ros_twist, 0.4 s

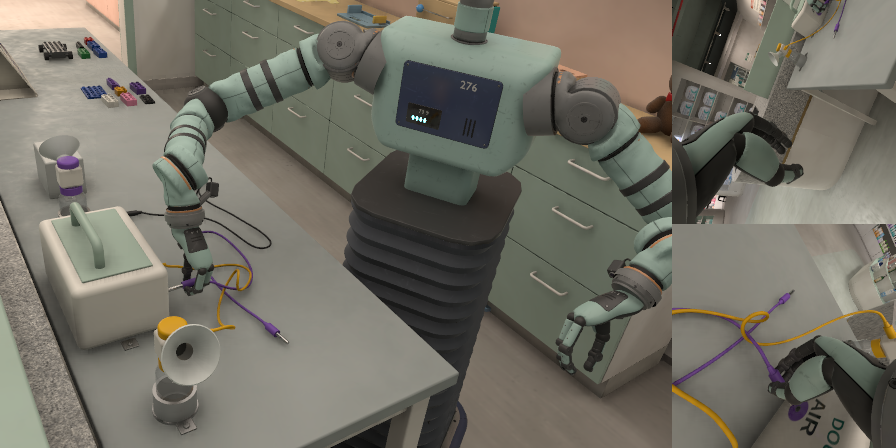R 470 -296 50, -4 -33 -94, 39 86 -32, 8, tips 13 29 104, 18 50 105, 3 49 105. L 432 339 150, 33 8 -94, -67 72 -17, 26, tips 13 -20 104, 18 -58 105, 3 -59 105. Base. Camera 1175 250 708, -80 -32 -51, -43 90 11

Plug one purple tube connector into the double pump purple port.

right_twist: {linear: {x: 0.014, y: -0.006, z: 0.001}, angular: {x: -0.06, y: -0.09, z: 0.02}}
right_gripper: {position: 0.000}
right_thumb: {thumb_x: 0.000, thumb_y: 0.000, thumb_z: 0.000}
right_index: {index_x: 0.000, index_y: 0.002, index_z: 0.002}
right_middle: {middle_x: 0.000, middle_y: 0.000, middle_z: 0.000}
left_twist: {linear: {x: 0.000, y: 0.000, z: 0.000}, angular: {x: 0.00, y: 0.00, z: 0.00}}
left_gripper: {position: 0.026}
left_thumb: {thumb_x: 0.000, thumb_y: 0.000, thumb_z: 0.000}
left_index: {index_x: 0.000, index_y: 0.000, index_z: 0.000}
left_middle: {middle_x: 0.000, middle_y: 0.000, middle_z: 0.000}
cmd_vel: {linear: {x: 0.000, y: 0.000}, angular: {z: 0.000}}
